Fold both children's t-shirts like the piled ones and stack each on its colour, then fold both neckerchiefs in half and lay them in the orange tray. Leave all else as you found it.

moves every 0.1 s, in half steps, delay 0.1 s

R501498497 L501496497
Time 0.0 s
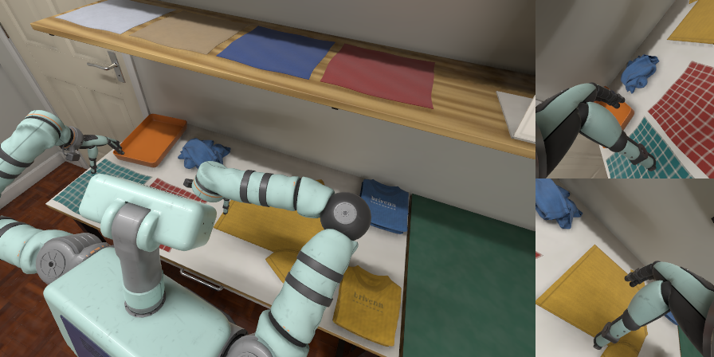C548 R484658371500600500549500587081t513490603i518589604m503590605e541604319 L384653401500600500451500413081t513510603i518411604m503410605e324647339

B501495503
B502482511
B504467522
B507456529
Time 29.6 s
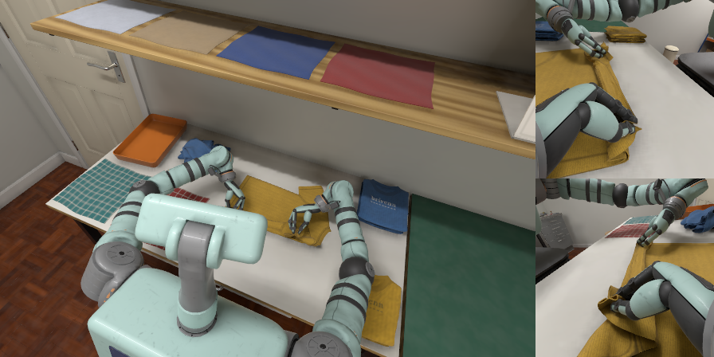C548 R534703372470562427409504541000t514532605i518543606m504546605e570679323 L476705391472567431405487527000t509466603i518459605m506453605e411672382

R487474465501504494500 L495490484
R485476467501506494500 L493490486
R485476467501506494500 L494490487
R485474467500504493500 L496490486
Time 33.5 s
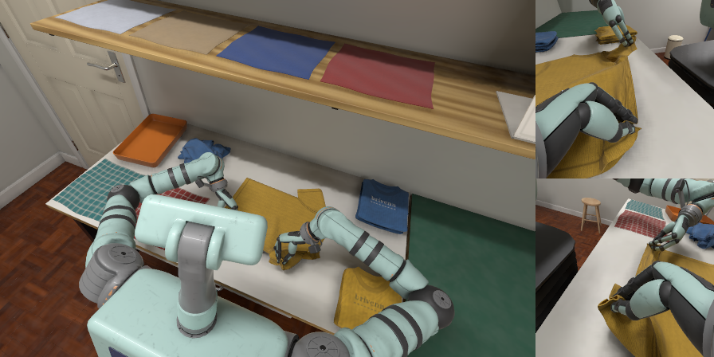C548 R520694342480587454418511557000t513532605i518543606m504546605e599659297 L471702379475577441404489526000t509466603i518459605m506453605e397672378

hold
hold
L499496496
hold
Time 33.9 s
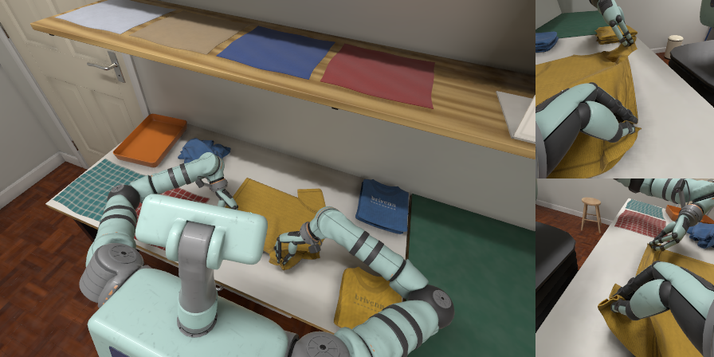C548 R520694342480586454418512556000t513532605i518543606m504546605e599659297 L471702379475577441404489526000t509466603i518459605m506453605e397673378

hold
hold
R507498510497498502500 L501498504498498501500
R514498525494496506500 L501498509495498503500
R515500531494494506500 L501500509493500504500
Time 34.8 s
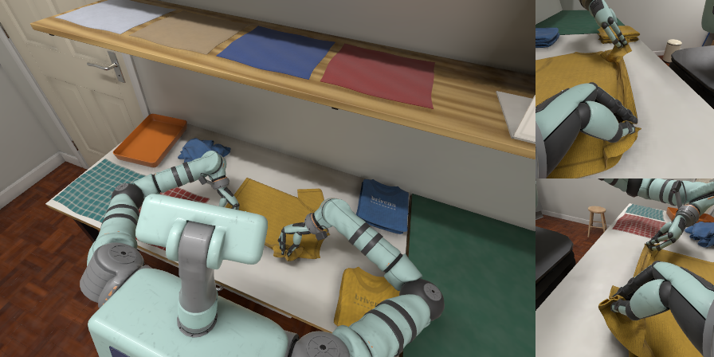C548 R524695350478582447415510551000t513532605i518543606m504546605e596661303 L472702382474572436404488526000t509466603i518459605m506453605e400672379

R513500527494496506500 L501500509495500503500
R514502525494494506500 L503500508
R513506523496494505500i496471482 L503500508
R513506523499496506500 L503500508
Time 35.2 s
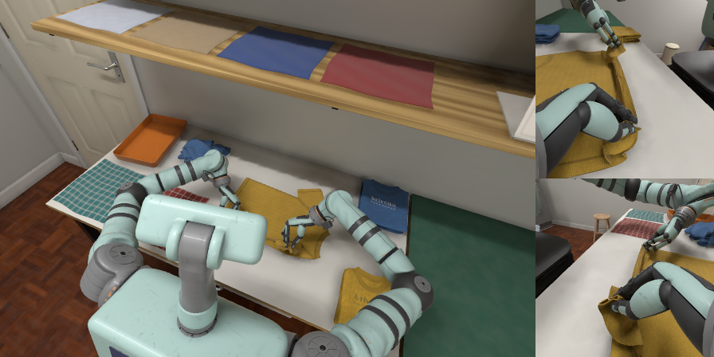C548 R527695356476578442412508547000t514532605i518543606m504546605e593662307 L473703384472569434404487526000t509466603i518459605m506453605e403672380

R513506523499496506500 L503500508
R513506523498494504500 L503500508
R513506523498494504500 L504500507
R513506523499496506500 L504500509
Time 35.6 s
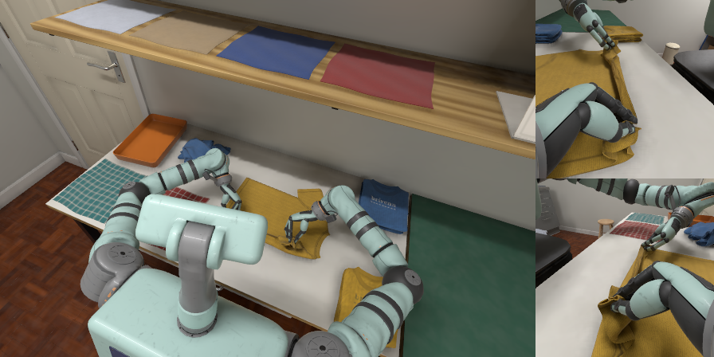C548 R530697362475576440410505543000t513532605i518543606m504546605e589664312 L474703386472570434404487527000t509466603i518459605m506453605e405672381

R511506521499496506500 L503500508
R507502510
R503498501 L500498500
hold
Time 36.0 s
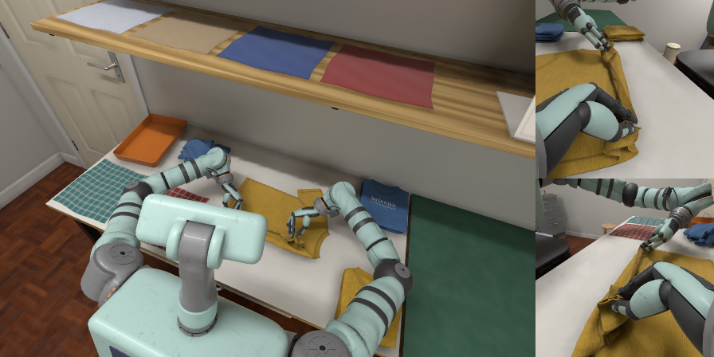C548 R532699367474574438409502541000t513532605i518543606m504546605e586665316 L475704388472569434404487526000t509466603i518459605m506453605e406672381

hold
R499498498
R502502503503500498500e490510507 L500498500
R505506508504502495500e487516506 L501498502
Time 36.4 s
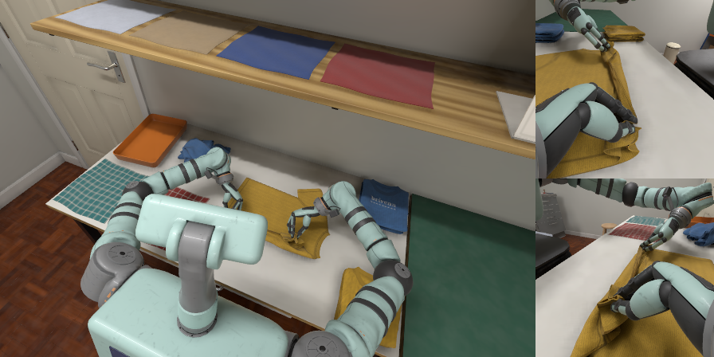C548 R532699367474575439409502541000t513532605i518543606m504546605e586665316 L475704388472570434404487526000t509466603i518459605m506453605e407672381

R504508509504502495500e488514508 L501500502
R504510509505502497500e488512508 L501500502
R507510510505502497500e490510507 L501500502
R507506510505502497500 L501498502
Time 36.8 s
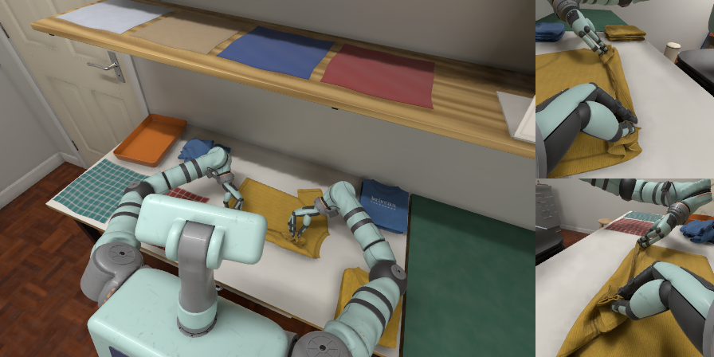C548 R533702370475577442409503542000t513532605i518543606m504546605e584668316 L475704389472570434404487527000t509466603i518459605m506453605e408672381

R503504505
hold
hold
hold
L499498498
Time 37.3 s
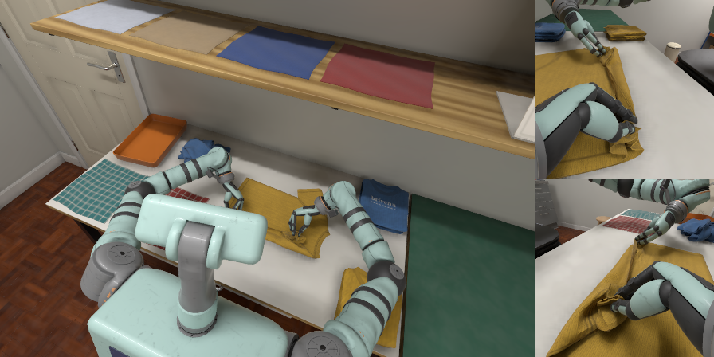C548 R534703371476578443410504543000t513532605i518543606m504546605e583669317 L475705390472570434404487526000t509466603i518459605m506453605e408672382

Rt505537478i496473484m500488493 Lt509467480i496524485m498512494
Rt502521490i498488494m500498497 Lt506483492i498509495m498502498
R502496499t500495499i500510500m500512500 L499496498t504508500i500485501m499488500
Rt500482500i501521500m501515500 Lt505522502i500477501m501485501
R499496498t501478500i503521499m500517500 Lt506525502i500478500m500483501
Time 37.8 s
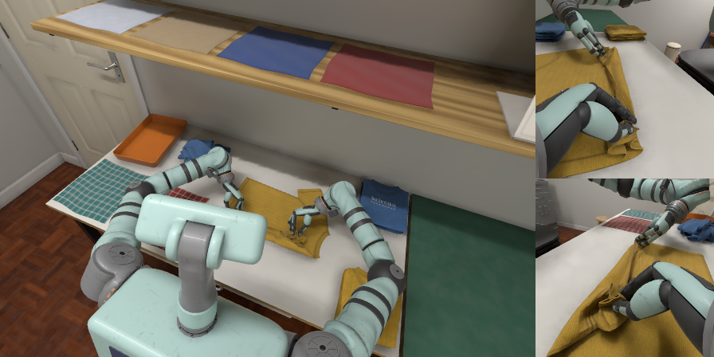C548 R534703371476579443410504543007t512531604i516549606m503553605e583669317 L475705390472570434404487526005t510468603i517452605m503447605e408672382

Rt500484500m500511500 Lt502517501i500485499m500490500
Rt500494500i500505499m500505500 Lt500506500i500494500
Lm500499500
Lt500499500
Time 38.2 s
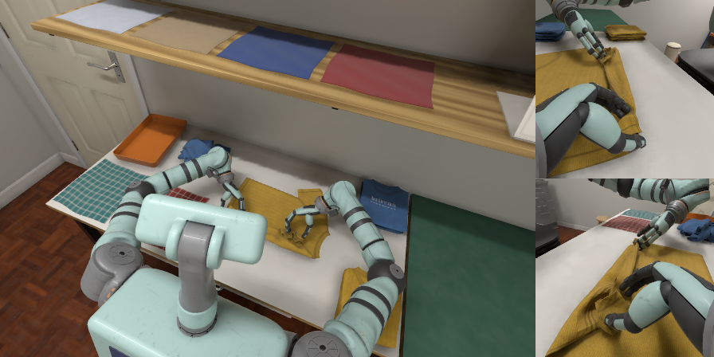C548 R534703371476579443410504543041t513513604i518566605m503566605e583669317 L475705390472570434404487526041t513488605i518434606m504434605e408672382

Li500501500
Rm500499500
hold
L500496500
R500498500
hold
R502496499
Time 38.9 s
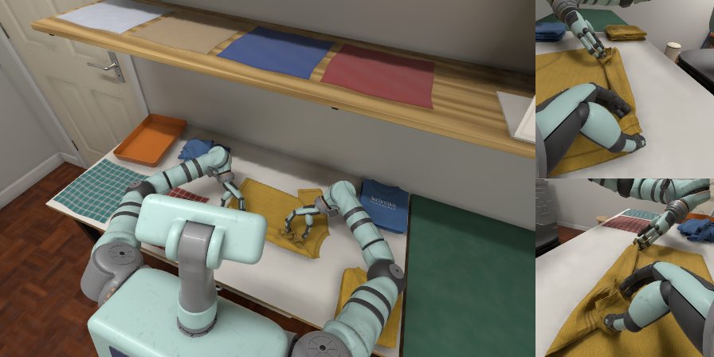C548 R534703372476579443410504543041t513513604i518566605m503565605e583669317 L475705390472570434404487526040t513487605i518435606m504434605e409672382

L500496500
R500496500
hold
L502498499
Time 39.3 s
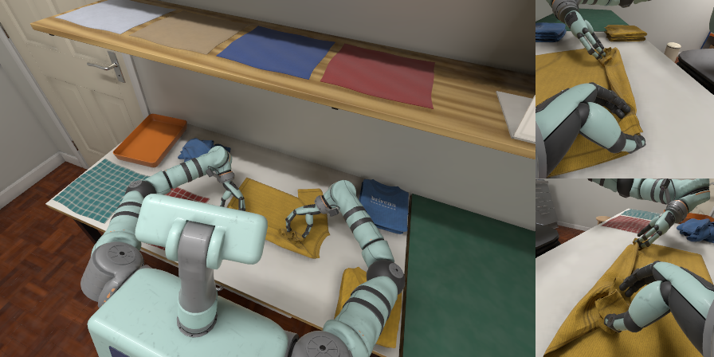C548 R535703372476579443410504543040t513513604i518566605m503565605e583668318 L476705391472570434404487526040t513487605i518435606m504434605e409671382

R500496500502502499500 L503496501502500499500
R502492503504502495500 L502492503506500498500
R504490507507504493500 L502488506509500496500
R504488507508504495500 L503486508511500495500
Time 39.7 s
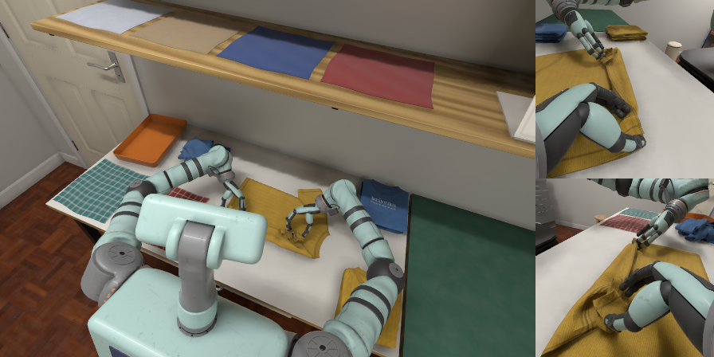C548 R535702373477580444410505544040t513513604i518566605m503565605e583668318 L476704391473571435404487526040t513487605i518435606m504434605e409671382

R503488505508504495500 L505488508511500495500
R503490505508504495500 L505488508511500495500
R504490507507504496500 L503488508509500496500
R503488508507504496500 L503488508509500496500
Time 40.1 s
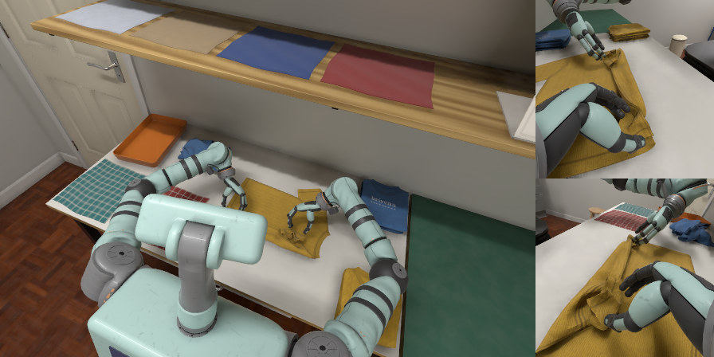C548 R536701375479584450412506547040t513513604i518566605m503565605e584666317 L477702394475577441404489525040t513487605i518435606m504434605e409670382

R503484508509504492500 L504484507513500494500
R503476505514506488500 L504474507516496495500
R502466503518508488500 L503466508519494497500
R503464505520510490500 L504460509521494496500
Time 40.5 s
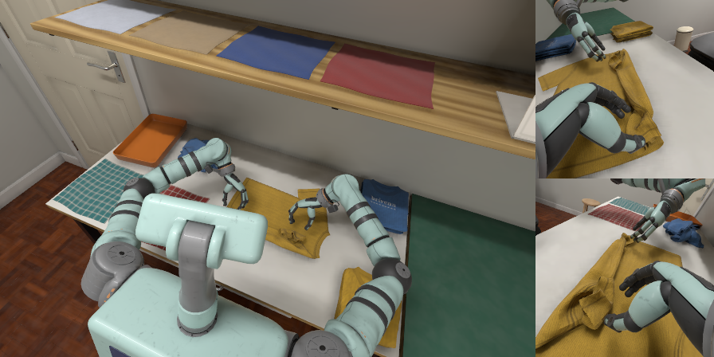C548 R537698377482589457414507551040t513513604i518566605m503565605e586664316 L478699397479583449403490523040t513487605i518435606m504434605e408669382

R503464505520510490500 L505462508521494496500
R503466505518510488500 L505462508521494496500
R502472503517508489500 L503468508518494495500
R501482502 L501482502
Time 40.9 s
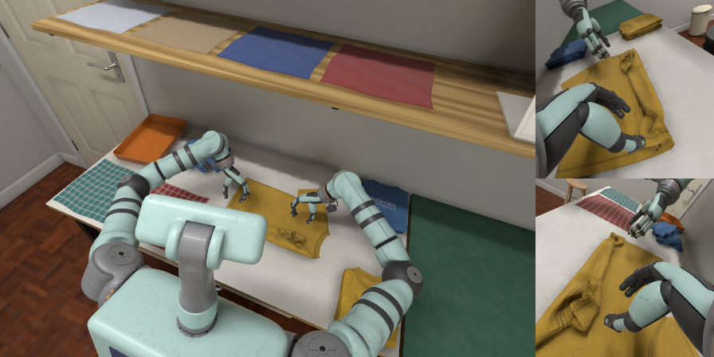C548 R538691379488595472419507558040t513513604i518566605m503565605e589660313 L479691400483591462402489517040t513487605i518435606m504434605e405664383

R499492498502502499500
hold
hold
hold
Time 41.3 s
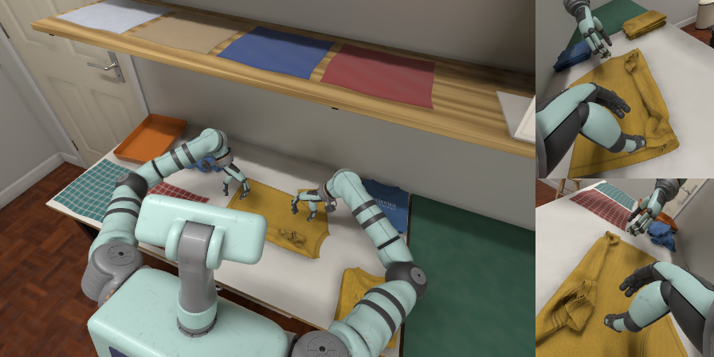C548 R538689380490597476421507560040t513513604i518566605m503565605e590659312 L480690400485593466402490515040t513487605i518435606m504434605e404664383

R487500477506496498500t500502500i500499500m500499500 L494500480508504495500t500498500i500502500m500502500
R474504457512494497500t500505500i500495500m500495500 L489504462516506492500t500493500i500508500m500507500
R472504449514492496500 L488504453518508491500t500488500i500513500m500512500
R472502449514492496500t500504500i500496500m500495500 L488506453518508491500t500493500i500506500m500506500
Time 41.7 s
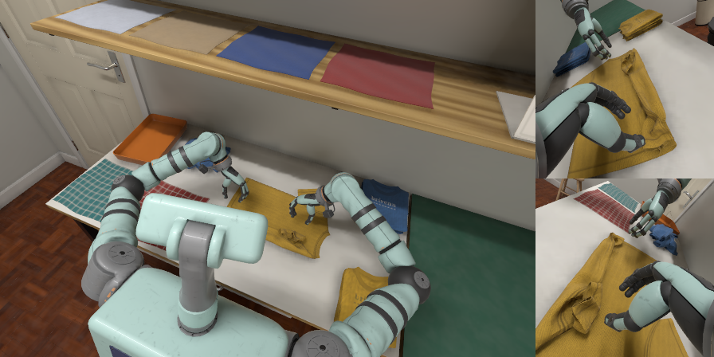C548 R535690376492598480419505559037t513515604i518565605m503564605e592660309 L479691397487595472402492517035t513485605i518437606m504437605e400665381

R471504452514492496500t500501500i500500501m500501500 L488508456518506491500t501489498i500507498m500504499
R475506454514494496500t501510498i500494499m500497499 L488508460517506489500t500499500i500503500m500502500
R480512463512496497500t500501500i500498500m500499500 L489512464518506491500t500498499i500503499
R487518473509498496500t500508499i500494499m500497500 L489518469516502492500t501485494i499511496m500506498e477530479
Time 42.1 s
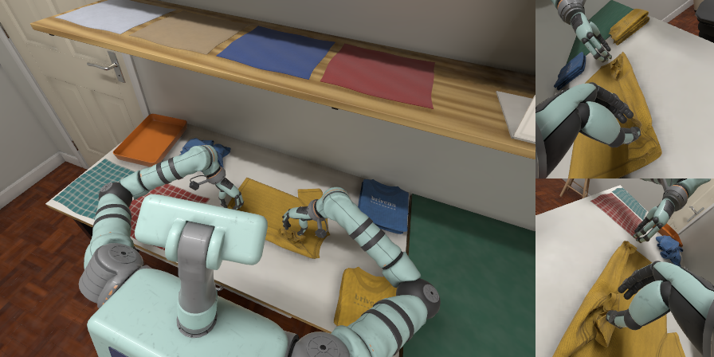C548 R530691366496600491416502555028t513520604i518560605m503560605e596662302 L476693387494599486402497521015t513474604i518447605m504445605e391669377

R491522475509500496500t501520494i500486496m500492498 L490522473514500493500t499500500i500500501m500502500e479532478
R491522479509500496500t499498501i500501501m500500501 L490522478516500495500t500495499i500502500m500502499e481526479
R495518489m500503501 L495518484t502485494i500510496m500506498
R499516496i500508502 L498516494502500499500t500504502i500497501m500500501
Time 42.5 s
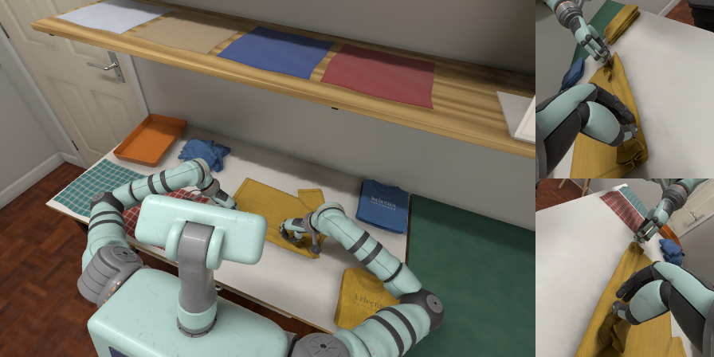C548 R527696361499600499416500554008t513532602i518551603m503555604e597666298 L474698382499600500402499522007t513469603i517451605m504448605e385675372

R502516499t500494501 L500516500t499509503
R501516502 L500514500
R501516502 L500514500
R501512502 L500512500m500499500
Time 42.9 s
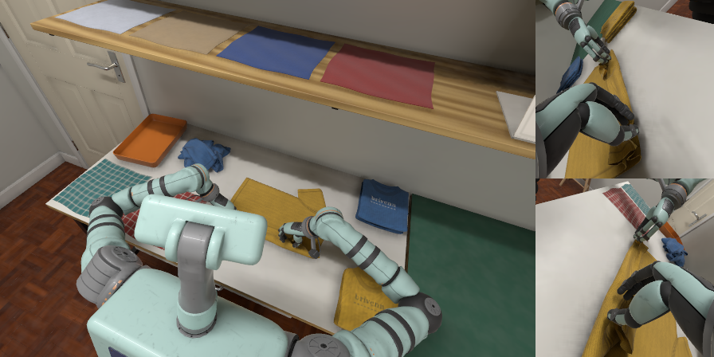C548 R527701361500600500416500554026t512520605i518558605m503559605e597668297 L474702382500600500402500522010t513472604i517449606m504449605e385678370

R503506508 L503506505
R505498516 L505500511
R509496521 L507496514
R509494521 L507496514
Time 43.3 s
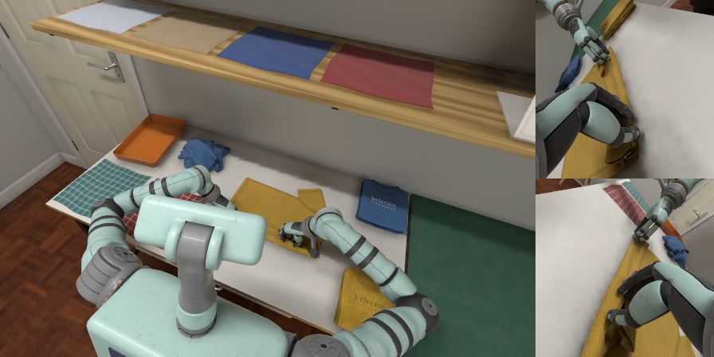C548 R528703363500600499416500554027t512520605i518559605m503559605e596670298 L475704383500600500402500522013t513473604i517448606m504448605e386679370

R509494518 L506496513
R509494518 L506496513
R508494519 L506496513
R508496519 L506496513
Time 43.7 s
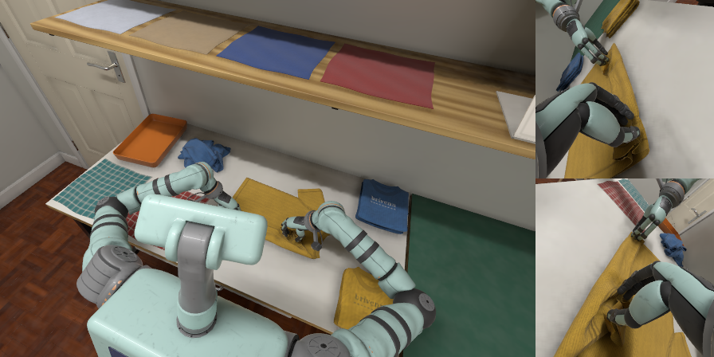C548 R530702368499600499416500554027t512520605i518559605m503559605e595669300 L476704387500600500402500522013t513473604i517448606m504448605e388679371

R509498521 L506496513
R509500521 L506498513
R509500521 L504498514
R509500521 L504496514
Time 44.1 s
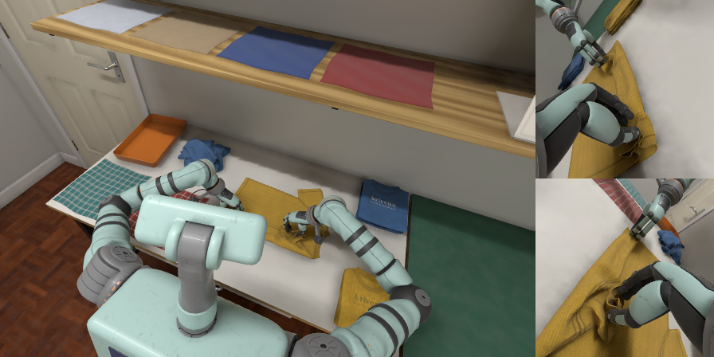C548 R532702373499600499416500554027t512520605i518559605m503559605e593670303 L478704391500600500402500522013t513473604i517448606m504448605e391679373

R510500520 L506496513
R510500520 L506496513
R509500521 L507496514
R509500521 L507496514
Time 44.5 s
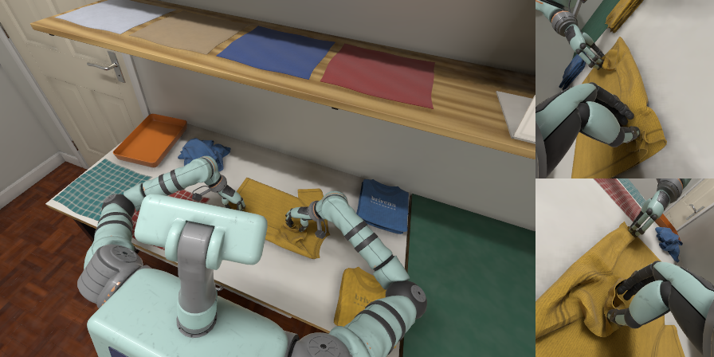C548 R534703378499600499416500554027t512520605i518559605m503559605e592670305 L479704394500600500402500522013t513473604i517448606m504448605e392679374

R510500522 L506498513
R510500522 L507500514
R510502522 L507500514
R510502522 L507500514
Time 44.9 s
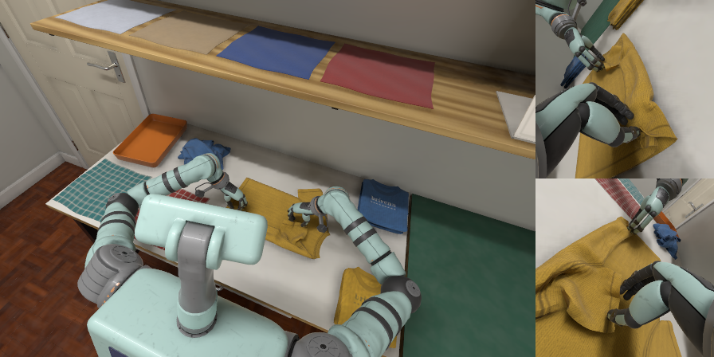C548 R537704383499600499416500554027t512520605i518559605m503559605e590670308 L481704398500600500402500522013t513473604i517448606m504448605e395679375

R510500522 L507500514
R510500522 L505498516
R509500521 L505498516
R509500521 L507500514
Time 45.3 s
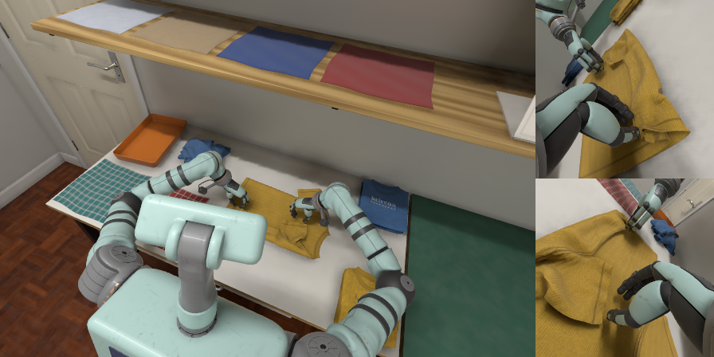C548 R539705389499600499416500554027t512520605i518559605m503559605e587670312 L482705402500600500402500522013t513473604i517448606m504448605e398678376

R510500522502500499500 L507500514
R510498522 L507496514
R509486521 L509484518
R508472519 L509472521
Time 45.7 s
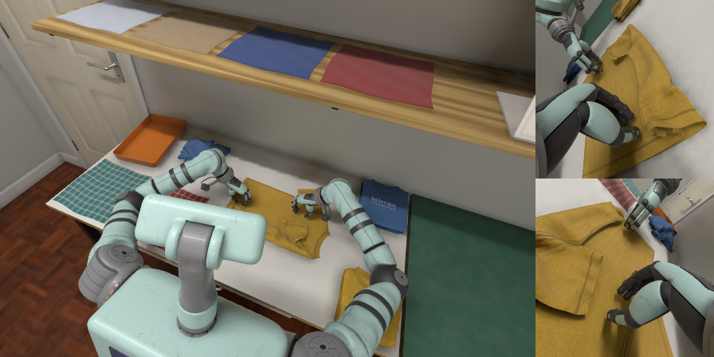C548 R541705394500600500416500554027t512520605i518559605m503559605e584670315 L484705405500600500402500522013t513473604i517448606m504448605e401678377

R509464518 L509466521
R508466516 L509466518
R505478508 L505478511
hold
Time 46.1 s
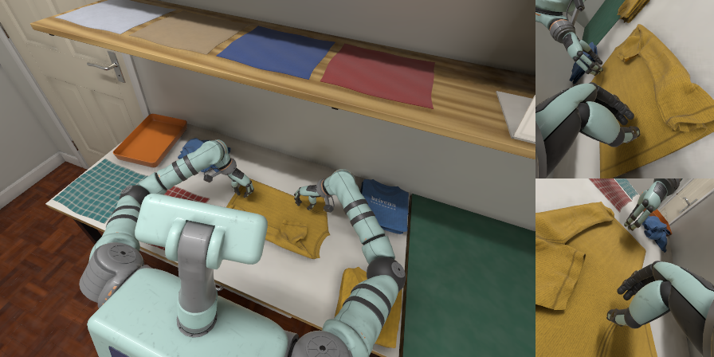C548 R543699399500600500416500554027t512520605i518559605m503559605e582666319 L486699410500600500402500522013t513473604i517448606m504448605e405674380

hold
R498496497 L501496497
R499496498500502500500t500499500i500501500 L502496499500498500500t500503501i500497500m500497500
R504498507500510500500 L502498506500486500500t500508501i500492500m500493500e506508498
R510498515500518500500 L503498515500474500500t500507500
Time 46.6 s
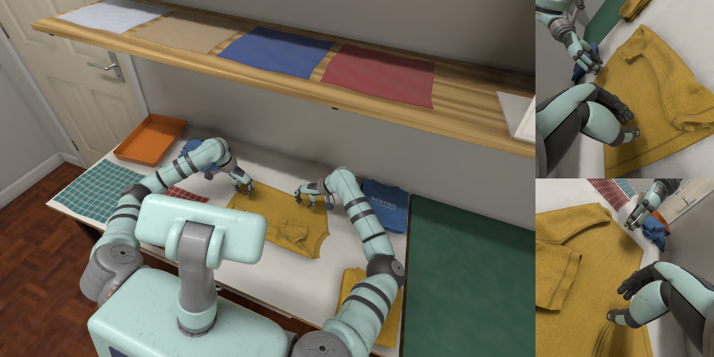C548 R543698400500600500417500555027t512520605i518559605m503559605e582665319 L486698411500600500402500519016t513475605i517446606m504446605e405674380

R512496518500522500500 L505496518502470499500
R512496518502522499500 L505494518502468499500m500498500
R512496518502522499500 L504494517500468500500
R511496517500522500500 L505496518500468500500
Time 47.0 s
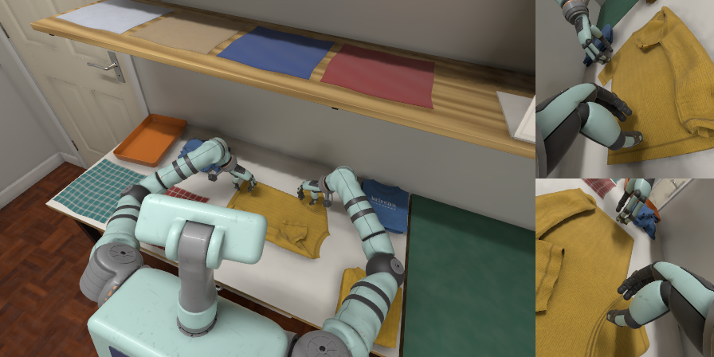C548 R546698404500600500427500568028t512519605i518559605m503559605e581664320 L487698416500600500400500496028t513481604i517440606m503441605e405674380

R511496517500522500500 L505496518502468499500
R512496518503524501500 L505496518502468499500
R514498517502522499500 L505496516500468500500
R514498517500522500500 L504496517500468500500
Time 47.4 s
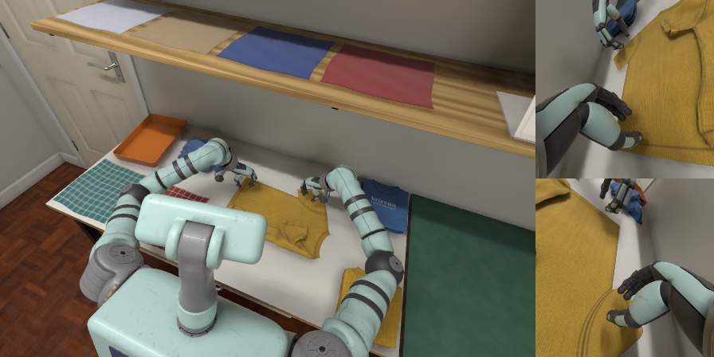C548 R548698408499600500438500579028t512519605i518559605m503559605e581663321 L488698420500600500403500474028t513481604i517440606m503440605e405673380

R512496518500522500500 L505496518502468499500
R512496518502522499500 L505496518503468501500
R511496517502522499500 L505496518501468502500
R511498517500522500500 L505496516500468500500
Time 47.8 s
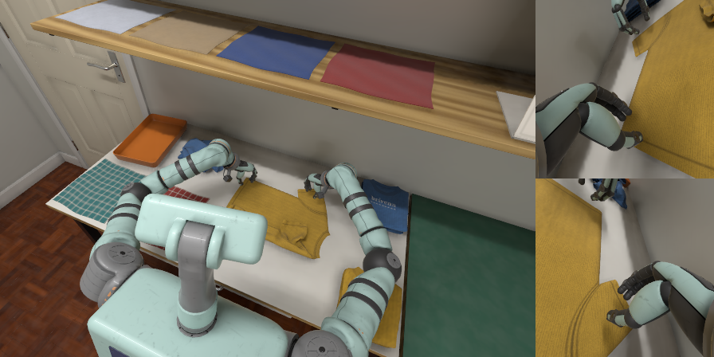C548 R551698413500600500453500588028t512519605i518559605m503559605e580662322 L490698425500600500413500451028t513481604i517440606m503440605e406672381

R510502515500520500500 L504500514500470500500
R508504512502520499500 L504504514502470499500
R507506510502518499500 L503508512502470499500
R507508510500518500500 L503508512500470500500
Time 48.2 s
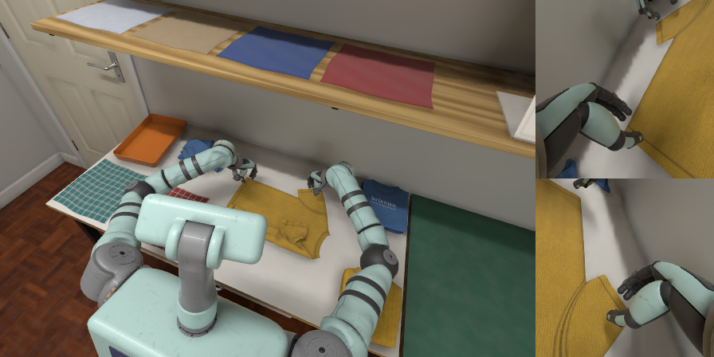C548 R554700417500600500469500595028t512519605i518559605m503559605e577661324 L491699429500600500429500429028t513481604i517440606m503440605e409672382

R508508512500518500500 L503508512500470500500
R508508512502518499500 L505508511501470502500
R507508510502518499500 L505506511501470502500
R507508510500516500500 L505506511502472499500
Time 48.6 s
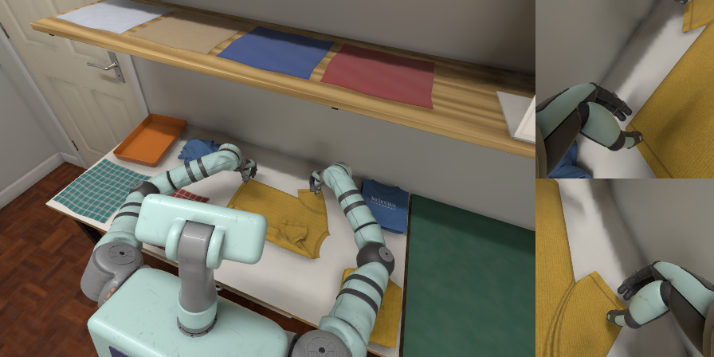C548 R556702421500600500483500599028t512519605i518559605m503559605e575662326 L492702432499600500448499415028t513481604i517440606m503440605e413672382

R503510505500510500500 L502510506502484499500
R499512498 L500514500
R499514496 L499514498
R499514496 L499514498
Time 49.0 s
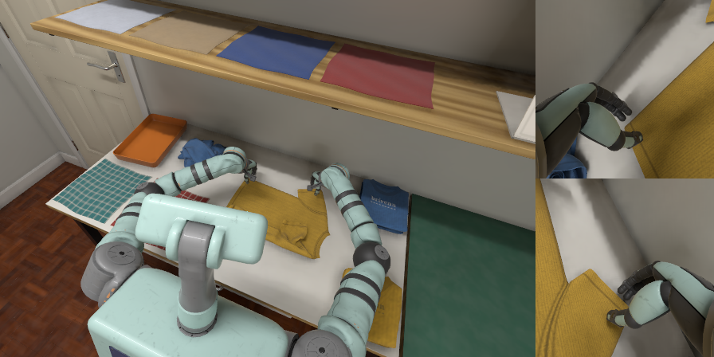C548 R556705422500600500489500599028t512519605i518559605m503559605e574662326 L492705434500600500457500410028t513481604i517440606m503440605e415673382

R499510498 L501510497500500500500
R499506498 L501506497
R499504496m500501500 L498504497
R499504496 L498504497
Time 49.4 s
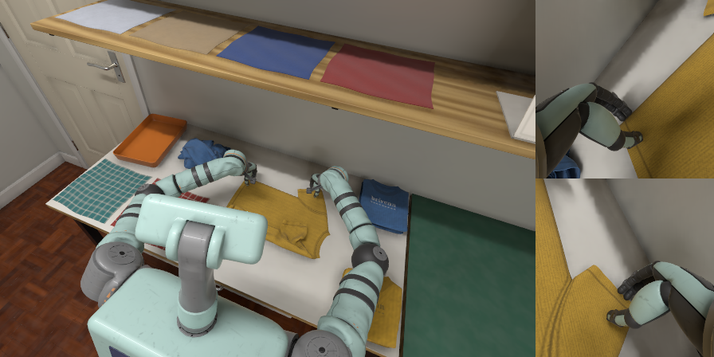C548 R556708422500600500489500599028t512519605i518559605m503559605e574664326 L492708434500600500457500410028t513481604i517440606m503440605e415675381

hold
hold
R499504496t501503500i500497500m500498500 L501500497t500497500i500504500m500503500
R500504493t500506500i500495500m500495500 L498500494t500495500i500507500m500505500
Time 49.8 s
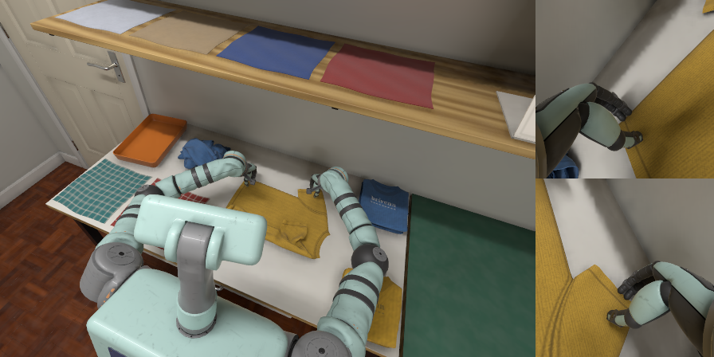C548 R556708422500600500489500599028t512519605i518560605m503559605e573664326 L492708434500600500457500410028t513481604i517440606m503440605e415675381

R501504490i500495500 L497498492m500505500
R501504490t500505500i500495500m500495500 L497498495t500496500i500507500m500505500
R502504492t501505500i500495500m500495500 L497500495t500496500i500507500m500505500
R502504492t501505500i500495500m500496500 L497500492i500507499m500505500
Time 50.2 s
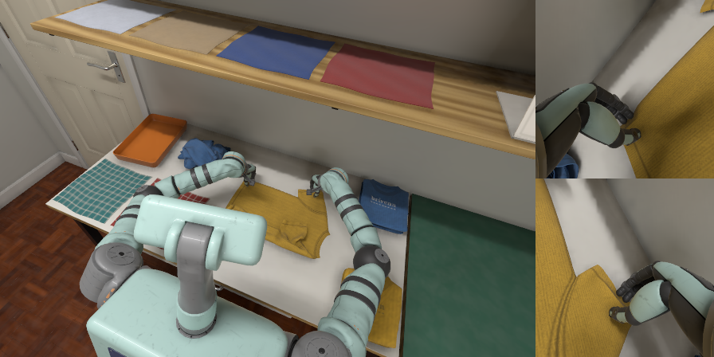C548 R556708421500600500489500599017t512525605i518554605m503554605e575665325 L492708432500600500457500410016t513476604i517448606m504446605e414675381

R501504490t500505500i500495500m500496500 L497500492t500496500i500508499m500506500
R501504490t500505500i500495500m500496500 L497498495t500496500i500507499m500505499
R502504492t500505500i500495500m500496500 L498498494m500505500
R502504492t500505500i500494500m500496500 L497498492t500496500i500505499m500505500
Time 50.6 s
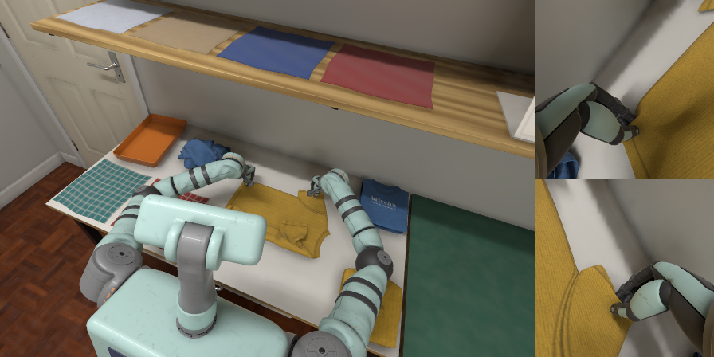C548 R557708419500600500489500599005t512531605i518548606m503548605e576665324 L491708431500600500457500410003t513471604i517456605m504453605e413676381

Rt500506500i500494500m500496501 Lt500496500i500505499m500505500
Rt500507500i500493499m500495500 Lt500495500m500506500
Rt500508499i500498499m500494500 Lt500494500m500506500
Rt500504498m500494499 Lt501490497i499507497m500504498
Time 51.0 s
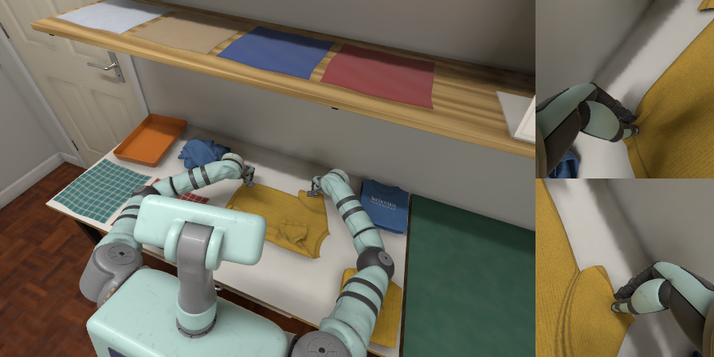C548 R557708419500600500489499599000t512533606i518545606m503545606e577665324 L491708431500600500457500410000t513470605i518458606m503458606e412676381

Rt500507498i500495498m500498499 Lt503474488i498518491m501509494
Rt502525491i498485494m501494496 Lt505461477i496527484m502514491
Rt505539481i497477488m501489493 Lt506458474i496529482m501515491
Rt507547471i494472483m501486491
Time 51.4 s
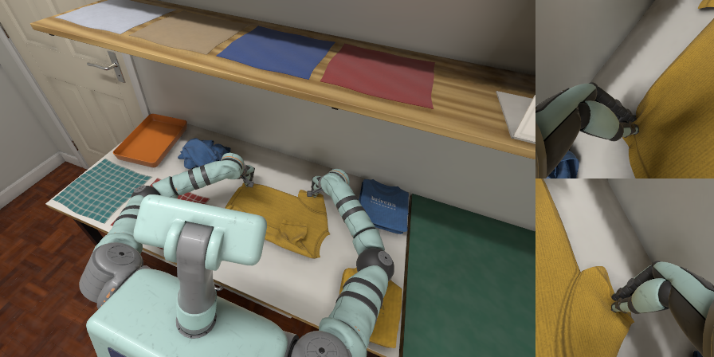C548 R557708419500600500489500599000t512534606i521541605m504543606e577665324 L491708431500600500457500410000t513469605i518458606m504461605e412676381

Ri493474484
Ri494473483
Ri495473483
hold
hold
hold
Rt509544472
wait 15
R501490494502506499500 L501494497502500499500
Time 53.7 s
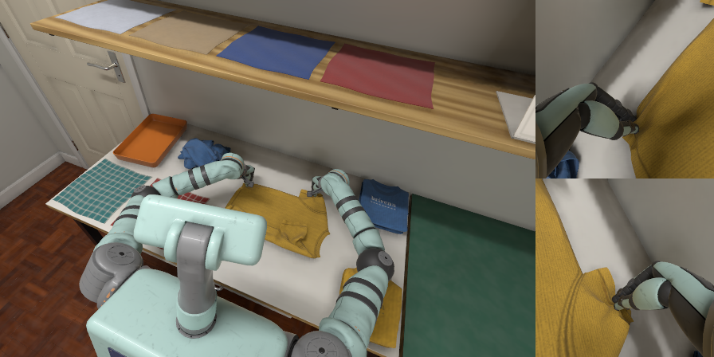C548 R557708419500600500489500599000t510536605i518540605m503544606e577665324 L491708431500600500457500410000t514468605i518458606m504462605e412676381

R500474493506512498500 L501490497506500498500
R497464488508514497500 L499486496508500497500
R495462482506514498500 L497486492507500496500
R490464478506514498500 L496486491507500496500
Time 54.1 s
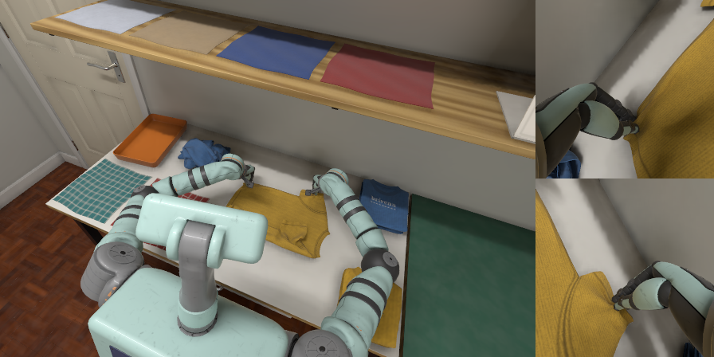C548 R557704418501600504496496600000t510537605i518540605m503544606e580663322 L491707431501600504457504410000t514468605i518458606m504462605e411676381

R489468476508514497500 L496488491507500496500
R488472474506514498500 L496490491506500498500
R486472471506514498500e514488488 L496490491506500498500
R486474468506514498500e514488488 L496490491505500497500
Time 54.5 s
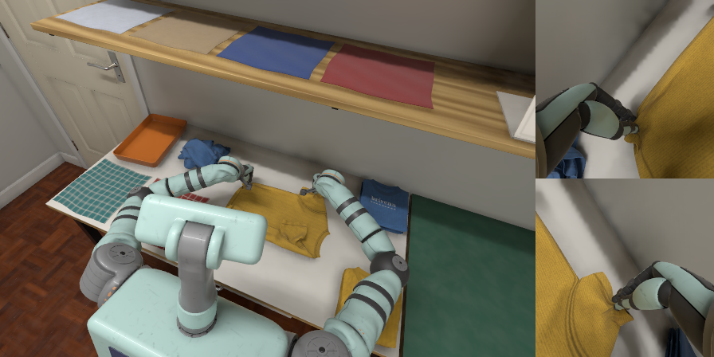C548 R554697413503600509507491599000t510537605i518540605m503544606e584661319 L490705429504600509457509410000t514468605i518457606m504462605e409676380

R484478465506514498500e512494490 L495490489507500496500
R483480463506514498500e510496489 L494490487508500497500
R482482462506514498500 L494492487506500498500
R479484461506512498500 L496492486505500497500
